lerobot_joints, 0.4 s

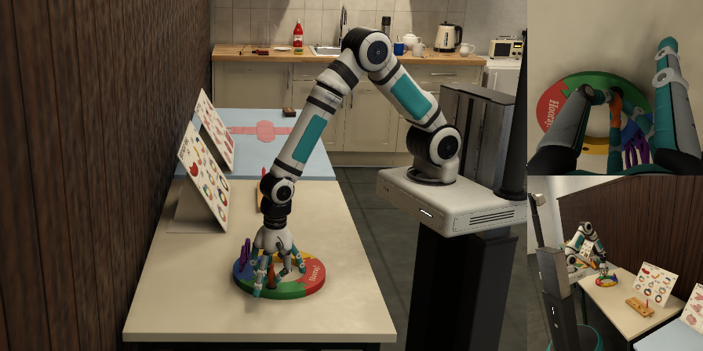R joints -1 36 114 -2 28 69, 539 0 854, 2 -2 -100, 40 -91 2, 16, tips 0 -15 145, 94 -30 144, 10 14 145, -10 13 145, -89 -29 145. Torso joints 711. Base. Camera 1153 1320 1661, -38 -86 -34, -92 40 2
{"j1.pos": -0.5, "j2.pos": 36.4, "j3.pos": 114.2, "j4.pos": -2.3, "j5.pos": 28.3, "j6.pos": 68.7, "grip.pos": 10, "thumb_x.pos": 0.0, "thumb_y.pos": -14.9, "thumb_z.pos": 145.0, "index_x.pos": 93.6, "index_y.pos": -30.3, "index_z.pos": 144.1, "middle_x.pos": 9.7, "middle_y.pos": 14.1, "middle_z.pos": 145.1, "ring_x.pos": -9.8, "ring_y.pos": 13.4, "ring_z.pos": 145.4, "little_x.pos": -89.3, "little_y.pos": -29.2, "little_z.pos": 145.4, "t1.pos": 711.0, "forward.pos": 0.0, "left.pos": 0.0, "turn_left.pos": 0.0}

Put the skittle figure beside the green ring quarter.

{"j1.pos": -0.5, "j2.pos": 34.9, "j3.pos": 114.5, "j4.pos": -2.2, "j5.pos": 29.5, "j6.pos": 68.6, "grip.pos": 15, "thumb_x.pos": 0.0, "thumb_y.pos": -19.9, "thumb_z.pos": 145.1, "index_x.pos": 98.4, "index_y.pos": -31.9, "index_z.pos": 141.0, "middle_x.pos": 12.4, "middle_y.pos": 17.1, "middle_z.pos": 144.8, "ring_x.pos": -11.7, "ring_y.pos": 17.0, "ring_z.pos": 145.1, "little_x.pos": -93.3, "little_y.pos": -30.2, "little_z.pos": 143.4, "t1.pos": 711.1, "forward.pos": 0.0, "left.pos": 0.0, "turn_left.pos": 0.0}
